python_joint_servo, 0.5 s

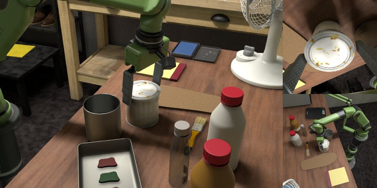R joints 38 37 62 -30 107 -5, 373 -272 90, -5 13 -99, -92 -38 0, 104. Camera 54 -913 533, 37 76 -54, 90 -44 0
arm.servo_j([0.666, 0.638, 1.087, -0.522, 1.865, -0.090])
arm.gripper.move(0.104)

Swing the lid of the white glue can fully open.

arm.servo_j([0.667, 0.638, 1.084, -0.524, 1.869, -0.091])
arm.gripper.move(0.093)
